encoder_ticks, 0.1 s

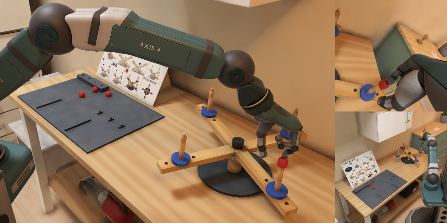R joints 89 41 66 35 0, 85 -717 198, 0 -2 -100, 1 -100 2, 21, tips 15 20 125, 16 68 125, 7 44 74. Torso joints 474. Base. Camera -559 -531 655, 87 9 -49, 11 -99 1
3063,2513,2796,2451,2049,21,15,20,125,16,68,125,7,44,74,474,0,0,2048

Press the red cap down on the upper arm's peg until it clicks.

3060,2508,2786,2474,2047,22,15,20,125,16,70,126,6,44,74,474,0,0,2048
